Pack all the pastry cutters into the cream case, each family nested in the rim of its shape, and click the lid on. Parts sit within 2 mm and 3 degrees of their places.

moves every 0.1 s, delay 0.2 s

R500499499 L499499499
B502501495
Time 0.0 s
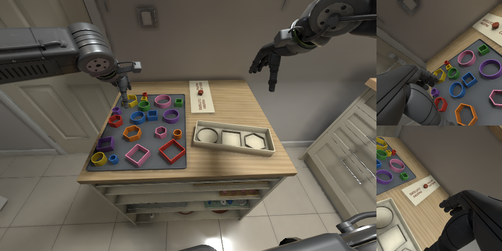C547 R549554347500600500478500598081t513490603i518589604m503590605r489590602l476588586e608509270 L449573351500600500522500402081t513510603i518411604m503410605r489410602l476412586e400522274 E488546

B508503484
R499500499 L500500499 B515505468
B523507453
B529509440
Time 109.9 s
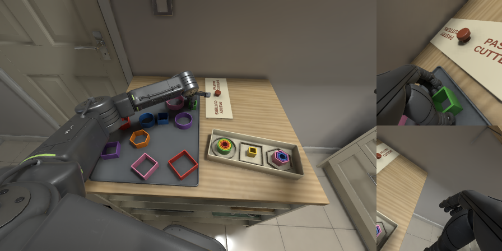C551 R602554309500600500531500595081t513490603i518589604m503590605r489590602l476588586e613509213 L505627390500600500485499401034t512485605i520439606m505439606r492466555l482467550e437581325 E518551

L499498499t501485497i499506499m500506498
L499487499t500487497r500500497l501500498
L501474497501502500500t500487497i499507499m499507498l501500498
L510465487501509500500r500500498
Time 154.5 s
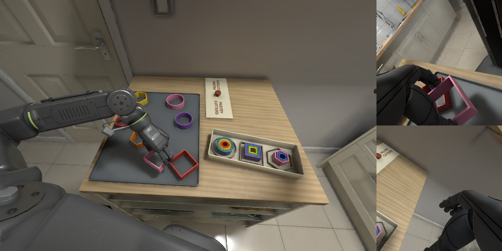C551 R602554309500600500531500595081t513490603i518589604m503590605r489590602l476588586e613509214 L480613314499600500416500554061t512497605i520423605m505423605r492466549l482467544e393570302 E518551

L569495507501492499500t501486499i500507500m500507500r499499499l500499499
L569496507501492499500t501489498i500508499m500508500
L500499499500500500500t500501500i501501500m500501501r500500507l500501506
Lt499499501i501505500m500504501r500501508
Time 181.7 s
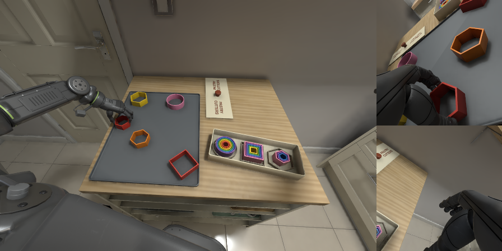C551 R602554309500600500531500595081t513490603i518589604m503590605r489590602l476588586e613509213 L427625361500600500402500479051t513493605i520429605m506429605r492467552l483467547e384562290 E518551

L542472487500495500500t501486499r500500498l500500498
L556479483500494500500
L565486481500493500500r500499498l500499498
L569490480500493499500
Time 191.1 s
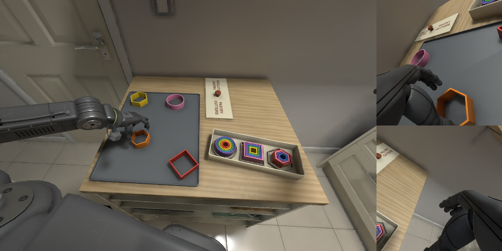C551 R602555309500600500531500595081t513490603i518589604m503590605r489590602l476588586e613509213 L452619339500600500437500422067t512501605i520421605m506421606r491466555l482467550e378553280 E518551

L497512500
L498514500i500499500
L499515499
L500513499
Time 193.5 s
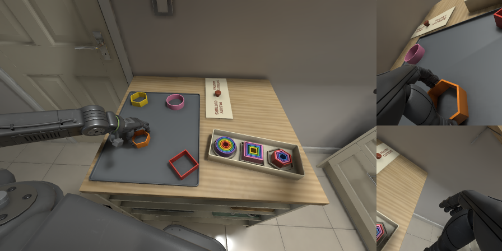C551 R602555309500600500531500595081t513490603i518589604m503590605r489590602l476588586e613509213 L451626339500600500436500423061t512496604i520423605m505423605r491466553l482467548e379554281 E518551

L541471492500501500500
L555478490i499507500r500500498l500500498
L564486489500501500500
L568490488500501500500r500499498l500499498
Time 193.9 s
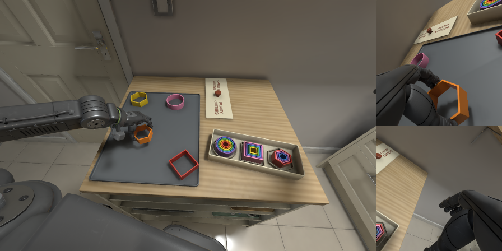C551 R602555309500600500531500595081t513490603i518589604m503590605r489590602l476588586e613509214 L459616338500600500436500423060t513497605i520424606m506424605r491466551l482467546e381556286 E518551

L569492487500502500500
L569493487
L569495487r500499498l500499499
L569496487
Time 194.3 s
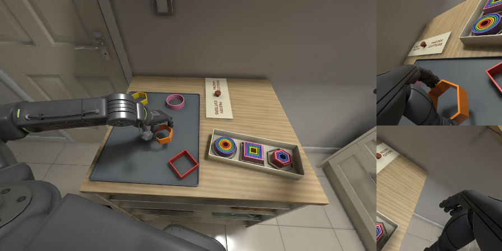C551 R602555309500600500531500595081t513490603i518589604m503590605r489590602l476588586e613509213 L481612335500600499435499424060t513497605i520424606m506424605r492465549l482466544e394566305 E518551

L569496487501501499500
L569497487
L569498487500502499500
L569498487
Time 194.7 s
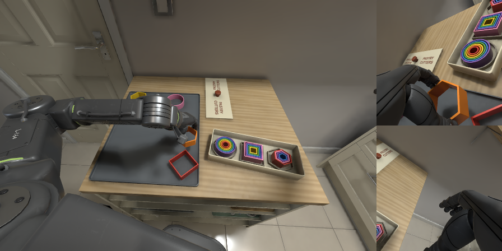C551 R602555309500600500531500595081t513490603i518589604m503590605r489590602l476588586e613509213 L504611331500600500434500425060t513497605i520424606m506424605r492465547l482465543e416575320 E518551

L569498487500502500500
L568499487
L568500487
L568500487501501499500
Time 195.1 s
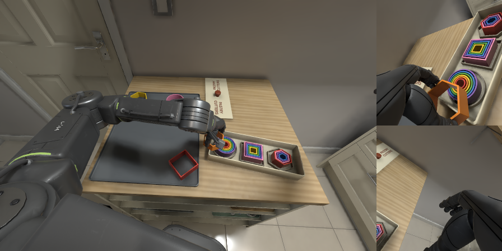C551 R602555309500600500531500595081t513490603i518589604m503590605r489590602l476588586e613509213 L527611327499600499433499426060t513497605i520424606m506424605r492465547l482465543e440574328 E518551

L568500488501502499500
L568501488
L568502488
L567503488500501499500
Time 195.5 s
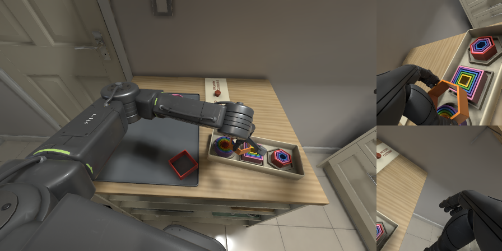C551 R602555309500600500531500595081t513490603i518589604m503590605r489590602l476588586e613509213 L549611323499600500432499427060t513497605i520424606m506424605r492465547l482465543e464572328 E518551

L564504488
L559506489500501499500
L547508491
L535508494
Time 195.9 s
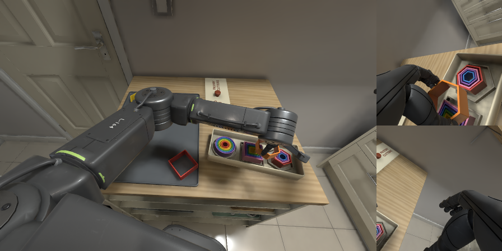C551 R602555309500600500531500595081t513490603i518589604m503590605r489590602l476588586e613509213 L572613319499600500431499427060t513497605i520424606m506424605r492465547l482465543e484572321 E518551

L520506497501501498500
hold
hold
hold
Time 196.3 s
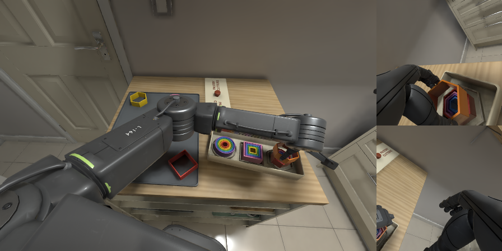C550 R603551306500600500532500595081t513490603i518589604m503590605r489590602l476588586e613505210 L585611314499600500430499429060t513497605i520424606m506424605r492465547l482465543e494569314 E518551

L498500500500500500500
hold
L498501500
L498503500500501499500e499497502
L498506500e498494503
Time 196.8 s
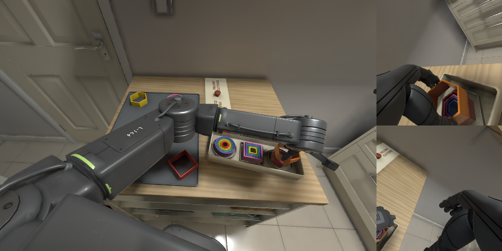C551 R601555309500600500531500595081t513490603i518589604m503590605r489590602l476588586e613509213 L584615318500600500431500428060t513497605i520424606m506424605r492465547l482465543e492573316 E518551

L498507500e498493503
L499508499500501499500e500497501
L499510499
L499512499
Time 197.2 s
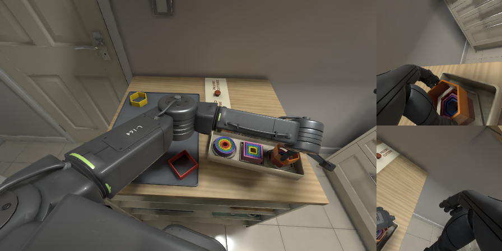C551 R601555309500600500531500595081t513490603i518589604m503590605r489590602l476588586e612509213 L583618318501600500430501429060t513497605i520424606m506424605r492465547l482465543e492572317 E518551

L498514499500499500500
L498515499
L498515500
L498513500
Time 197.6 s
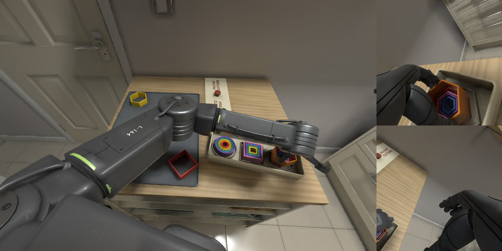C551 R601554309500600500531500595081t513490603i518589604m503590605r489590602l476588586e612509213 L583622318501600500430501429060t513497605i520424606m506424605r492465547l482465543e491574316 E518551

L498509500
L499505499
hold
hold
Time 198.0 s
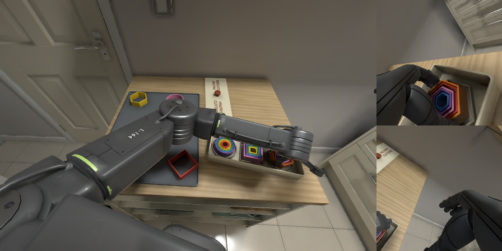C551 R601554309500600500531500595081t513490603i518589604m503590605r489590602l476588586e612509213 L583626318501600500430501428061t513497605i520424606m506424605r492465547l482465543e491576316 E518551

hold
Lt500488500i500505500m500506500r500499500
Lt500496500i500502500m500502500r500499500
Lt500501500i500499500m500499500r500501500
Lt500501500i500499500m500499500r500501500
Lt500501500i500498500m500498500
Lt500502500i500498500m500498500
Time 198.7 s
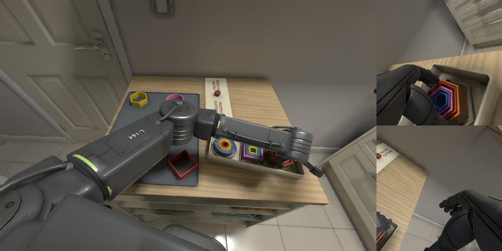C551 R601555309500600500531500595081t513490603i518589604m503590605r489590602l476588586e613509213 L583626318501600500430501428065t512499604i520422605m506422605r492465547l482465543e492576316 E518551

Lt500506500i500495500m500495500r500500501l500500501
Li500496500r500502502l501502502
Lr500501505l501501504
Ll500501503
L498497500r500500503
